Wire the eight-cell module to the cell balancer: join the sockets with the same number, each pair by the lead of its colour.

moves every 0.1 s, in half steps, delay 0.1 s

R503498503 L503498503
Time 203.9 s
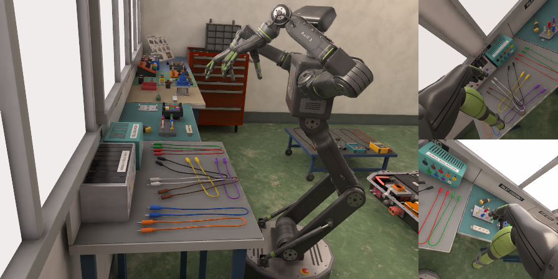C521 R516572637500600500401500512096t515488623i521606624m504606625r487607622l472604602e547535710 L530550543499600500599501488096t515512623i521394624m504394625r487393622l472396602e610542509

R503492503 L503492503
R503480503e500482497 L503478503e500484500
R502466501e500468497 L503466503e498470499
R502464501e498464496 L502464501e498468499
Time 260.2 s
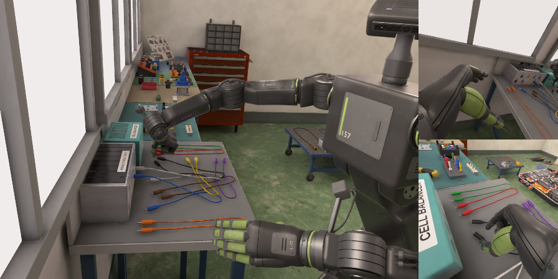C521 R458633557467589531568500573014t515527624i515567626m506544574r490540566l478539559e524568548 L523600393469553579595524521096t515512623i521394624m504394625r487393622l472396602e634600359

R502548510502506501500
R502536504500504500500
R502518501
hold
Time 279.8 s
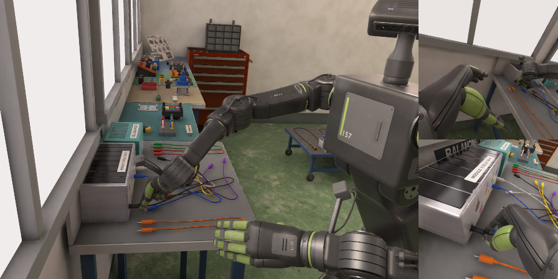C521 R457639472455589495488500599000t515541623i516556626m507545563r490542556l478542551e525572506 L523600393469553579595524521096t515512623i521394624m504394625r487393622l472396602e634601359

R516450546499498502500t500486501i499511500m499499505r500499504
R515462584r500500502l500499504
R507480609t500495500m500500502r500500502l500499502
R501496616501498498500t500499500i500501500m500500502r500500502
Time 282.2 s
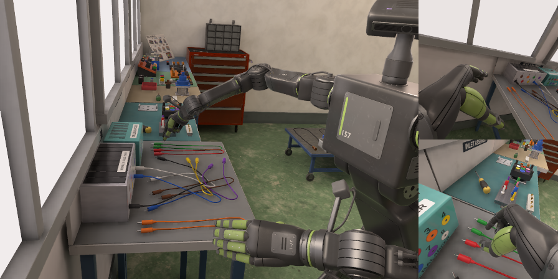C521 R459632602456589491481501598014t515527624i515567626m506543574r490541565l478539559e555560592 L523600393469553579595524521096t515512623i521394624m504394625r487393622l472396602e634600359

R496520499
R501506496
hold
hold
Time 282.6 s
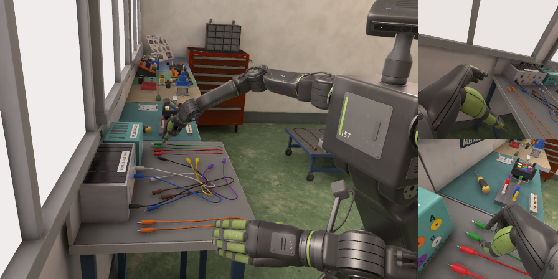C521 R457636604456589491481501598014t515527624i515567626m506543574r490541565l478539559e553561591 L522600393469553579595524521096t515512623i521394624m504394625r487393622l472396602e634601359

R503496500
hold
R501496496
hold
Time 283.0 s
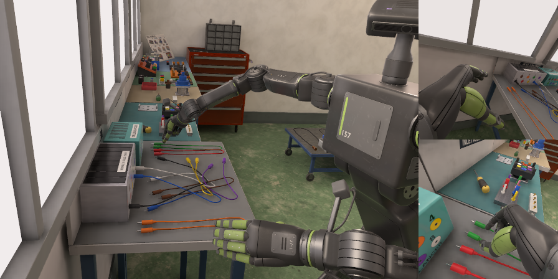C521 R458636605456589491482501598014t515527624i515567626m506543574r490541565l478539559e553561591 L522600393469553579595524521096t515512623i521394624m504394625r487393622l472396602e634600359

R501496496
hold
hold
hold
R494502498502504501500t500505500i500495500e484498489
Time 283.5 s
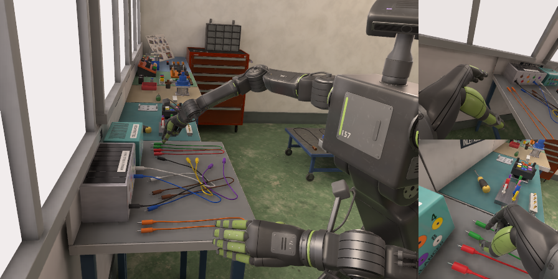C521 R457636604456589491482501598014t515527624i515567626m506543574r490541565l478539559e553561591 L522600393469553579595524521096t515512623i521394624m504394625r487393622l472396602e634600359

R488508495502510501500e471502478
R480516493502514501500t500505499i500495499e462510467
R480526493501514498500t502519494i503481493m500500498r500500498l501500498e457514461
R487528494501510498500t500506498i501492498m500500499r500499500l501500500
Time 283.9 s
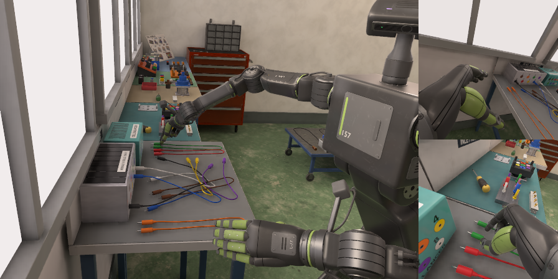C521 R455639604455589494488500599007t515531624i515563625m506544574r490541565l478539559e548562587 L523600393469553579595524521096t515512623i521394624m504394625r487393622l472396602e634600359

R498524499t501513495i502486495m500500497r500500498l500500498
R504514501t499491503i498510503m500500501r500500502l500500501
Rt498491503i498510503
Rt498489503i498512503
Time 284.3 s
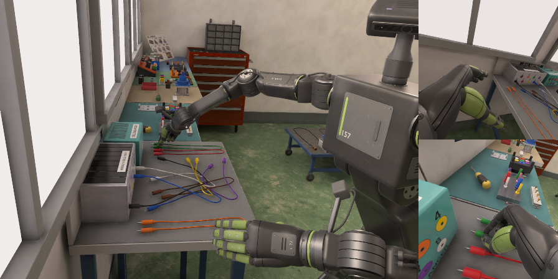C521 R453643603455589497492499600000t517540622i517554623m506544572r490540564l479539558e543564582 L523600393469553579595524521096t515512623i521394624m504394625r487393622l472396602e634600359

Rt498492502i499507502
Rt500498501i500501500
Ri500498500
R503500497t500506500i501492499
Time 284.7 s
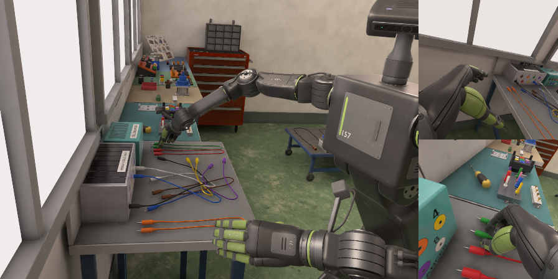C521 R453644603455589497492500600008t515531624i515565626m506544574r490541566l479539559e543565582 L522600393469553579595524521096t515512623i521394624m504394625r487393622l472396602e634601359

R501506498499500502500i501494500
Rt500506500i501494500
R502508501t500503500i500499500
R500508503t501508497i501492497m500500499r500500499
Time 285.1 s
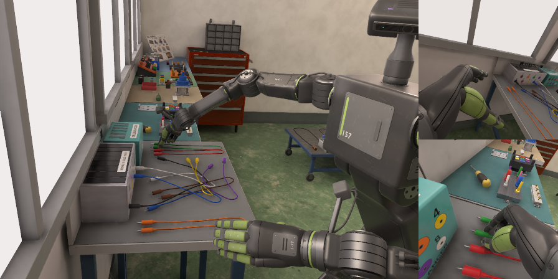C521 R453644603454589496492500600003t515534625i516559626m506544574r490541566l479539559e543565582 L523600393469553579595524521096t515512623i521394624m504394625r487393622l472396602e634601359

Rt501515494i502485494m500500497r500500497l500500497
R500506503t502520492i503481492l501500497
Ri503483493m500500497r500500497
Rm500500497r500500497l501501498
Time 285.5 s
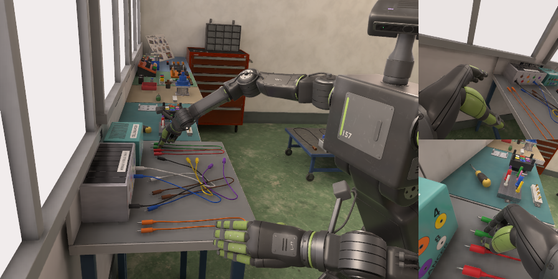C521 R453644603454589496492501600001t515535624i516557625m506544572r490540564l479539557e543565582 L523600393469553579595524521096t515512623i521394624m504394625r487393622l472396602e634601359

Rm500500497l500500498
R503494503m500500497r500500497l500500498
R506478502m500500497r500500497l500500498
R508456488t502516495i503486495m500500497l500501498
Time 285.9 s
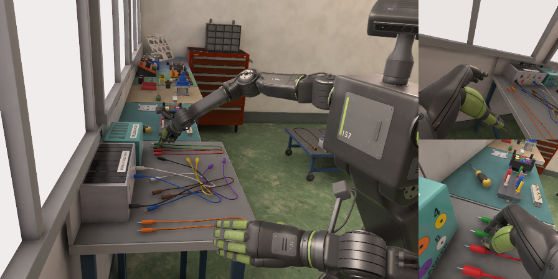C521 R453644603455589496492500600000t515535624i516557625m506544568r490540561l479540555e543565582 L523600393469553579595524521096t515512623i521394624m504394625r487393622l472396602e634601359

R512438458500498503500t501510497i501491497m500500497r500501497l500501498
R511444428t501508498i501493498m500500497l500501498
R505468405t501509497i501491497
R500486392t502511496i502489496m500501498r499501499l500501499
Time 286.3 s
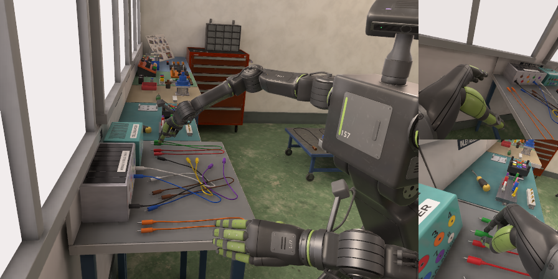C521 R455634595454589496491500600001t515535624i516558625m507544565r491541557l479541552e547561586 L523600393469553579595524521096t515512623i521394624m504394625r487393622l472396602e634600359

R500494389t502513496i502487495
R499496394t501508498i501492497r499501499e466492463
R499500399500498500500r500501499
R497508424
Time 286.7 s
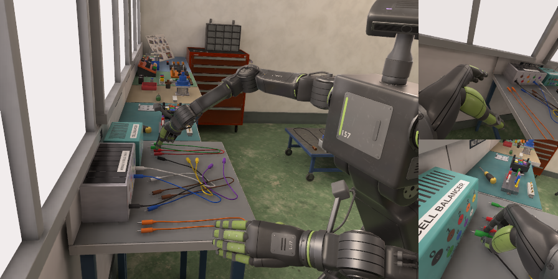C521 R454633572454589496491500600001t515535624i516557625m507545563r490542557l478542551e541560580 L522600393469553579595524521096t515512623i521394624m504394625r487393622l472396602e634600359

R493522462
R492522491
R496512499
hold
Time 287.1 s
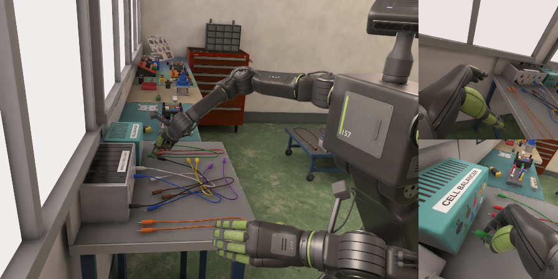C521 R452636562454589496491500600002t515535624i516558625m507545563r490543556l478542551e536561574 L522600393469553579595524521096t515512623i521394624m504394625r487393622l472396602e634600359

R503496500
hold
R498496499500502500500
R491498498500506497500
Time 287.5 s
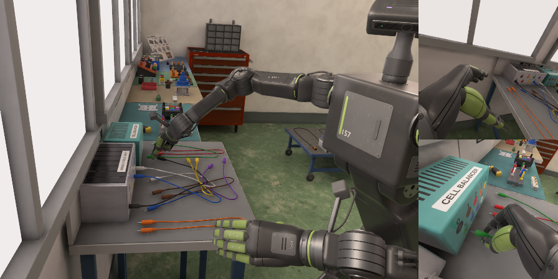C521 R452637562454589496491500600002t515535624i516558625m507545563r490543556l478542551e536562573 L523600393469553579595524521096t515512623i521394624m504394625r487393622l472396602e634600359

R486498498500508497500
R486498498
R491496498
hold
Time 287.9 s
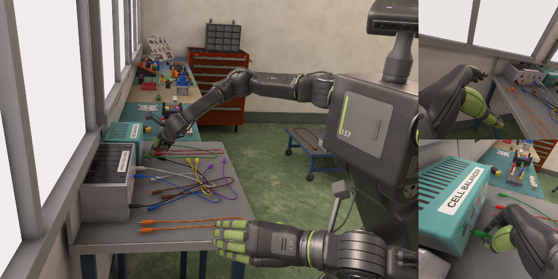C521 R449637561455589497495500600002t515535624i516558625m507545563r490543556l478542551e533562570 L522600393469553579595524521096t515512623i521394624m504394625r487393622l472396602e634600359

hold
hold
hold
R500500500t503510497i502491497
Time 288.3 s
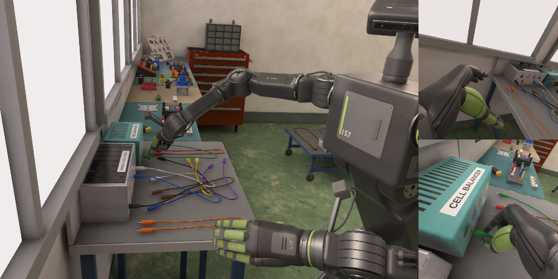C521 R449637561455589497495500600001t514535624i516558625m507545563r490543556l478542551e533562569 L523600393469553579595524521096t515512623i521394624m504394625r487393622l472396602e634600359

R498500499t503511497
R497498497i501490497
R495496496t503513496i501488496
R495498496t503514495i502485494
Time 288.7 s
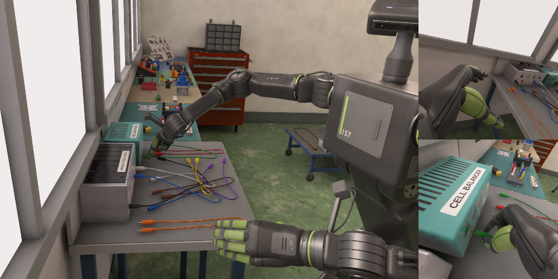C521 R449637561455589498495500600001t514536624i516558625m507545563r490543556l478542551e533563569 L523600393469553579595524521096t515512623i521394624m504394625r487393622l472396602e634600359

R494498498t504516494i503483493
R493498496t505518493i504481492
R493498496t505520492i504479491
Rt504521492i503478490
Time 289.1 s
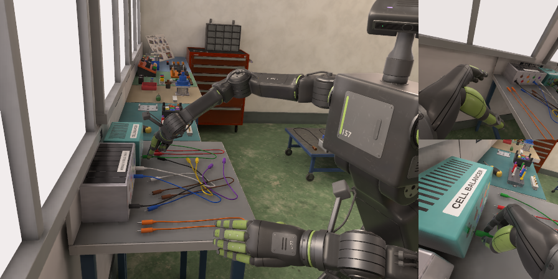C521 R448637561455589498495500600000t514537624i517558625m507545563r490543556l478542551e532563568 L523600393469553579595524521096t515512623i521394624m504394625r487393622l472396602e634600359

Rt505520492
hold
hold
R501498496t502510497i499488496
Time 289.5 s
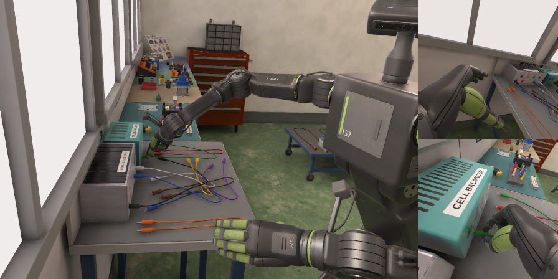C521 R448637561455589498495500600000t514537624i520557625m507545563r490543556l478542551e532563568 L523600393469553579595524521096t515512623i521394624m504394625r487393622l472396602e634600359

R505498497499498502500t499500500i499500500
R510500498499496502500t500498500i500502500
R516502500499494502500t500497500i501503500
R519502503500492500500
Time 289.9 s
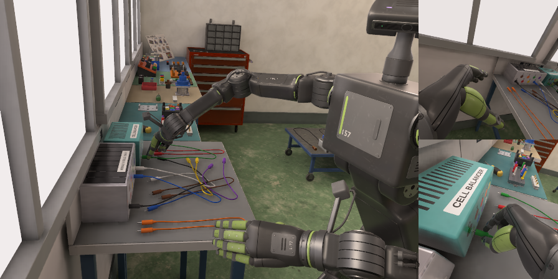C521 R448637561455589497494500600002t514536624i519560626m507545563r490543556l478542551e533563569 L522600393469553579595524521096t515512623i521394624m504394625r487393622l472396602e634600359

R519502506500492500500
R512500505
Rt500499500i498500500m500499504r500498502l500499501
Rm500498507r500498506l500499503
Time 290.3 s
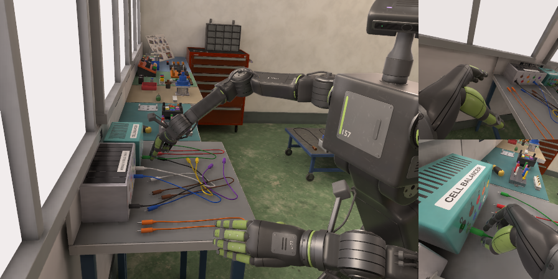C521 R451638561455589495489500599005t514534624i519561626m507545563r490543556l478542551e535562572 L523600393469553579595524521096t515512623i521394624m504394625r487393622l472396602e634600359

Rt501498500i498500499m500498507r500500505l500499503
Ri498500500m500500506r500500503l501498506
R503498500i498501500m500500505r500500502
Rm500500502r500500502l500500503
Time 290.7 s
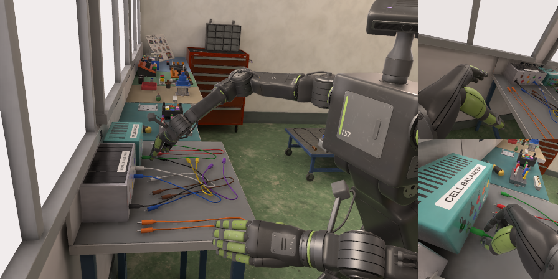C521 R451638561455589495489500599005t515532624i517561625m507543571r490541561l478540555e535563572 L522600393469553579595524521096t515512623i521394624m504394625r487393622l472396602e634600359

R503498503m500500502r500500502l500500502
Rr500500502
Rr500500502
Rr500500502
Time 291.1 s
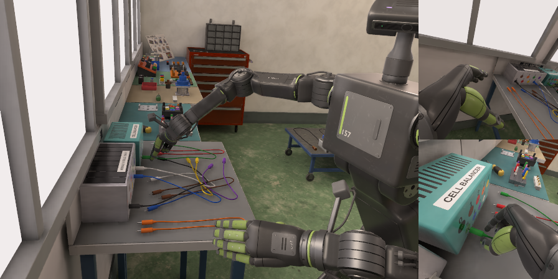C521 R451638562455589495489500599006t515532624i515562626m507543574r490541564l478539559e535563573 L523600393469553579595524521096t515512623i521394624m504394625r487393622l472396602e634600359

hold
R501498498t500504501i500495500r500499501
R500500497500500503500
Rt500504500i501494500
Rt500506500i501494500
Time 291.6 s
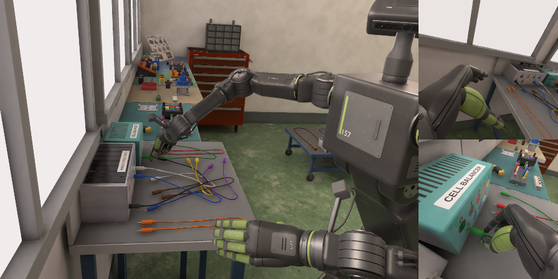C521 R451639561454589495489500599001t515535625i516558626m507543574r490540566l478539559e535563572 L523600393469553579595524521096t515512623i521394624m504394625r487393622l472396602e634600359

Rt500506500i501494500
Rt500502499i500497499
Rt501511495i502487494m500500499r500500499l500500499
Rt502521491i504477489m500500497r500500497l501500497
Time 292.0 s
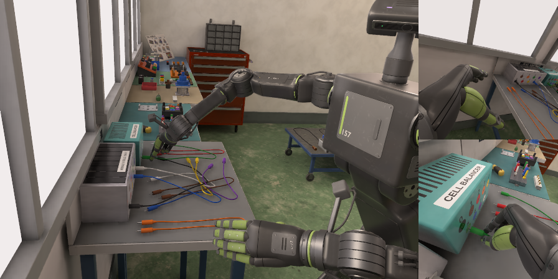C521 R451639561454589495489500599000t515536625i516555627m507543574r490540566l478539559e535563572 L523600393469553579595524521096t515512623i521394624m504394625r487393622l472396602e634600359

R500496497t502523491
R498494496t501515496i502486495m500500497r500500497l501501497
R494492492500498500500t501517494i502483493m500500497r500500497l501501498
R491492489t502519493i503479492m500500497l500500498
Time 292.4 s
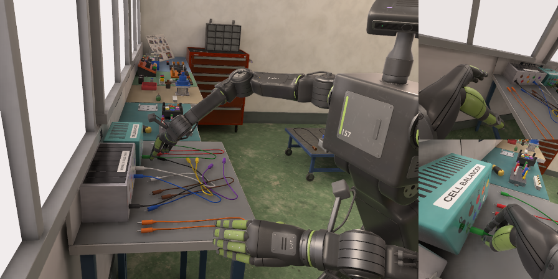C521 R451639561454589495489500599000t514539624i516555626m507543571r490540562l479540556e535563572 L523600393469553579595524521096t515512623i521394624m504394625r487393622l472396602e634600359

R491494489t503521491i504476489m500500497r500500497l500500498
Rt504524490i505473488m500500497l500500498
Rt504526488i505470485m500500497r500501497l500501498
Rt504527487i505469484m500500497l500501498
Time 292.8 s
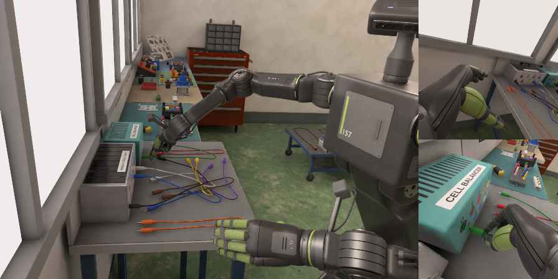C521 R450638561455589495489500599000t514540624i516555626m507543567r490540559l479540553e534563571 L523600393469553579595524521096t515512623i521394624m504394625r487393622l472396602e634600359

Ri506469484m500500497r500501498
R492496491m500501498l500501499
R492496488
R489496485m500501499r499501499
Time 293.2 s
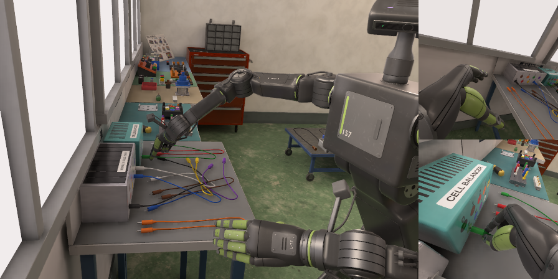C521 R450639561455589495489500599000t514541624i516555626m507544563r490541557l478541551e534563571 L523600393469553579595524521096t515512623i521394624m504394625r487393622l472396602e634600359

R485496487
R484494489
R482492487r500502499
R486494485
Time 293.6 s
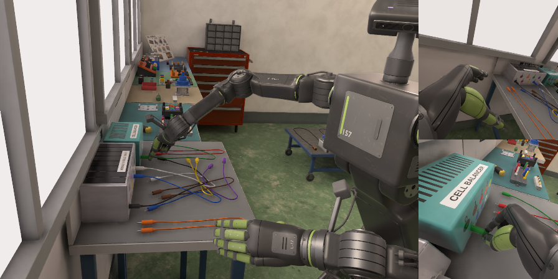C521 R449639560455589496490500599000t514541623i516555626m507545563r490542556l478541551e533563570 L523600393469553579595524521096t515512623i521394624m504394625r487393622l472396602e634600359

hold
hold
hold
R498496493t504522490i506472487m500500501r500500501
R506494500t502508496i502487494m500498503r500499502l500500502
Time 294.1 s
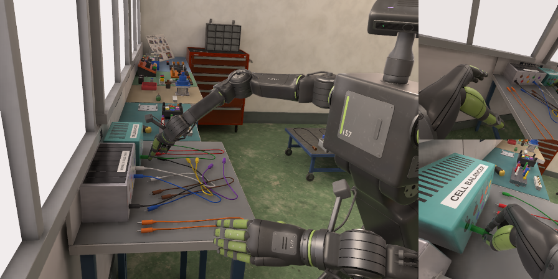C521 R449639560455589496490500599000t514542623i516556626m507545563r490543556l478541551e533564569 L523600393469553579595524521096t515512623i521394624m504394625r487393622l472396602e634600359

R511478499500502503500t501491500i500505498m500500506r500499505l500499503
R517460502499510502500t500486501i499511499m500499506r500498505l501498507
R526452509500522500500t500485501i499511499
R537458521500532500500t499491501m500500502r500500502
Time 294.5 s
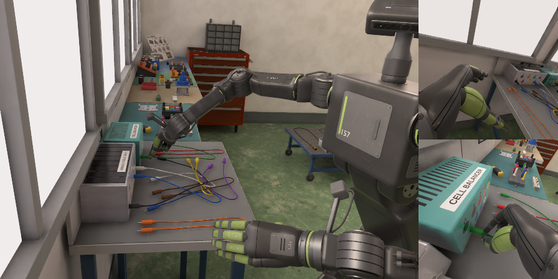C521 R450635560454589496492500600002t515535623i516560625m507544568r490542560l478540555e534562572 L522600393469553579595524521096t515512623i521394624m504394625r487393622l472396602e634600359

R536476528500536500500t500497500i500503500m499500502r500500502l500500502
R532492533500538500500r500500502
R530508533500538500500i500499500m500500502r500500502
R528518529500536500500m500500502r500500502
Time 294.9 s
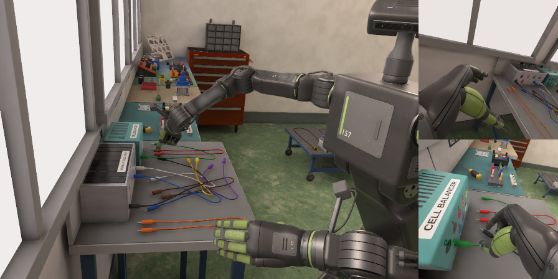C521 R458630567454589508518500598014t515526624i515568625m506544571r490541563l479539559e535560573 L523600393469553579595524521096t515512623i521394624m504394625r487393622l472396602e634600359

R520534523501526498500m500500502
R510546513501516498500m500500502r500499501e485516474
R502548507500508500500r500499501
R499538502500504500500
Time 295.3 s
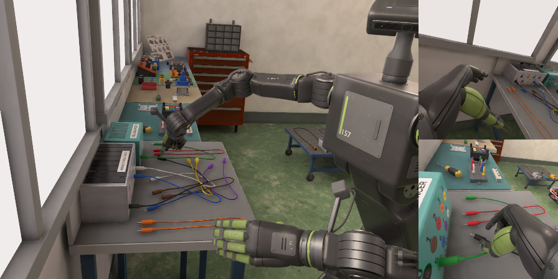C521 R462638572458589517537500593014t515526624i515567625m506543573r490541565l478539559e533564570 L523600393469553579595524521096t515512623i521394624m504394625r487393622l472396602e634600359

R502520501500502500500
R502504501
hold
hold
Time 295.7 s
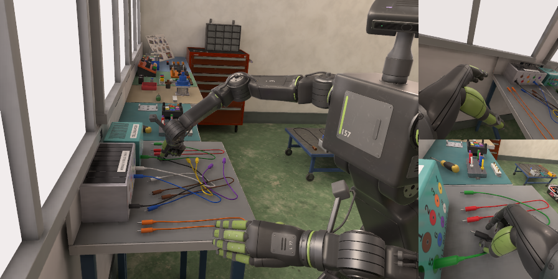C521 R461643573458589518539500592014t515526624i515567625m506543574r490540566l479539559e532566568 L522600393469553579595524521096t515512623i521394624m504394625r487393622l472396602e634600359

hold
hold
R501496498
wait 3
R501504498500502500500t500504500i500497500
R501512496
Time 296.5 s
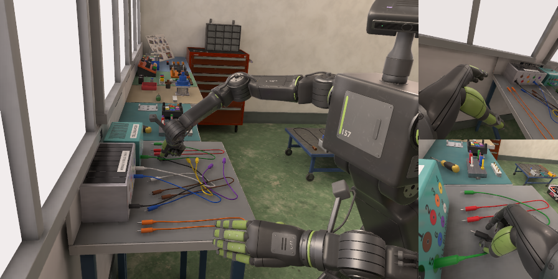C521 R461643573458589518539500592014t515526624i515567625m506543574r490540566l479539559e532566567 L523600393469553579595524521096t515512623i521394624m504394625r487393622l472396602e634600359

R501510496500502500500i500497500
R503504500t499503500i500497500
Ri500496500
Rt499503500
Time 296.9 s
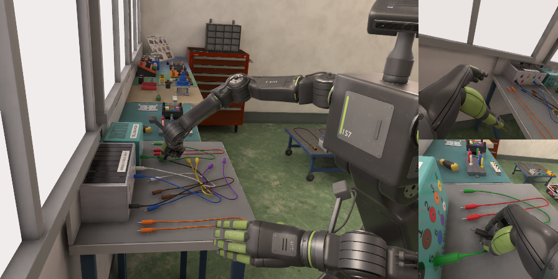C521 R461644572458589519541500591008t516531624i515565625m506543574r490540566l479539559e531567566 L523600393469553579595524521096t515512623i521394624m504394625r487393622l472396602e634600359

R500502503t499504500i500495500
Ri501494500
R502502504t499505500i501495500
R503500505t499505500i500495500
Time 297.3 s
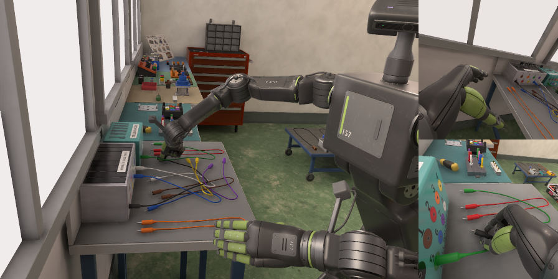C521 R461644571458589518540500591005t516532625i516560626m506543574r490540566l479539559e531567566 L523600393469553579595524521096t515512623i521394624m504394625r487393622l472396602e634600359

R505488504500498500500t499505500i500499500
R506470502500492500500t500506498i501494498
R504442495500484500500t501513496i502487496m500500498r500500498l500500498
R503422487500476500500m500500497r500500497l501500497
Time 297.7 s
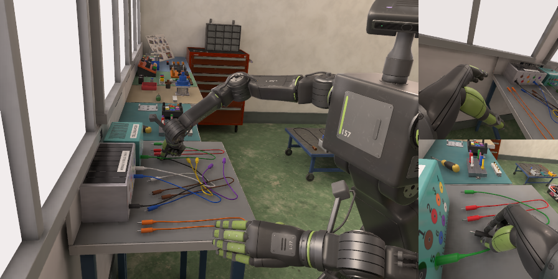C521 R461642572458589517538500592002t515534625i516559626m506543574r490540566l479539559e533565568 L522600393469553579595524521096t515512623i521394624m504394625r487393622l472396602e634600359

R497426476500470500500t501510497i502489497m500500497
R489442467500468500500m500500497r500500497l501501498
R481458460500466500500m500500497r500500497l500500498
R477468459500466500500m500500497l500500498
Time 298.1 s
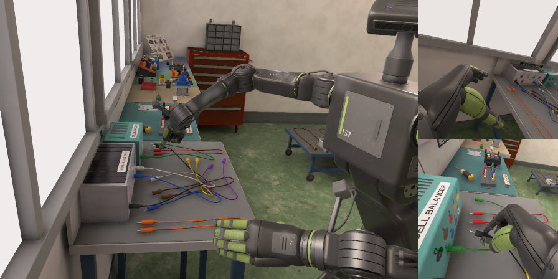C521 R460627567455589508518500598001t515535625i516557626m506544571r490540563l479540556e537559575 L523600393469553579595524521096t515512623i521394624m504394625r487393622l472396602e634600359

R476478461500468500500m500500497r500500497l500500498
R477488465500472500500m500500497l500501498
R483506477500482500500
R487518491m500500497r500501498l500501498
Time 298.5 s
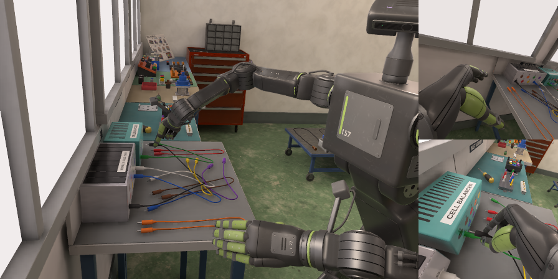C521 R455623558455589497495500600001t515535625i517557626m506544567r490540559l479540554e537557575 L522600393469553579595524521096t515512623i521394624m504394625r487393622l472396602e634600359

R494516500
hold
R503498500m500501498r499501499l500501499
hold
